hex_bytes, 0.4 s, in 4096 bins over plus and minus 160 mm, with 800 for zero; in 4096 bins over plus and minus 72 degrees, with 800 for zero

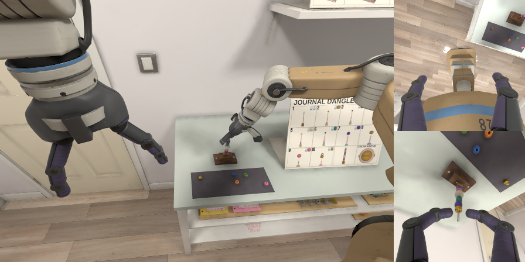R 124 480 475, -26 92 28, -73 0 -68, 22, tips 0 -20 130, 0 19 131. L -129 225 150, 0 100 0, 92 0 40, 126, tips 0 75 146, 0 -74 147. Base. Camera 609, 0 67 74, 100 0 0

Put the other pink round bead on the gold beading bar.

8FD7F679780880B7FDD37800800800800800800800800800800800800000800800800800800800800800800
